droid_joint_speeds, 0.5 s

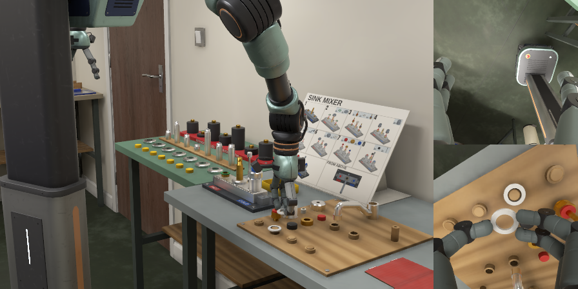R joints -50 59 96 53 -44 -32, 170 -512 59, 0 0 -100, 78 63 0, 25, tips 0 -23 130, 12 19 131, -12 18 130. L joints -43 141 118 -69 29 -53, 411 361 323, 0 0 -100, 0 -100 0, 126, tips 0 75 145, 12 -74 147, -12 -74 147. Torso joints 944. Base. Camera -973 -981 531, 84 48 -24, 50 -87 0

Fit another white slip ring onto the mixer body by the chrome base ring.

[0.36, -0.25, 0.38, -0.34, -0.63, -0.42, 0.92, 0.000, 0.000, 0.000, 0.000, 0.000, 0.000, 0.000, 0.000, 0.000, 0.00, 0.00, 0.00, -0.01, 0.00, 0.01, 0.00, 0.000, 0.000, 0.000, 0.000, 0.000, 0.000, 0.000, 0.000, 0.000, 0.000, 0.000, 0.000, 0.000]
